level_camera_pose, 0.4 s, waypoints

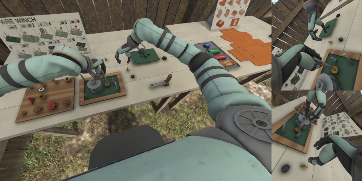R -57 383 418, 0 100 0, -100 0 6, 37, tips 12 14 104, 20 64 105, 5 64 105. L -159 368 314, 2 100 8, -22 8 -97, 4, tips 13 -31 104, 20 -46 105, 5 -48 105. Base. Camera 500, 3 87 50, 100 -4 0
R486596354500600500400500506037t500500500i500500500m500500500 L460592328502600508478508403004t500500500i500500500m500500500 B500500500

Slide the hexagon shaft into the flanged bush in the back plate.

L460594328502600508478509403000t501489496i498507498m500507497
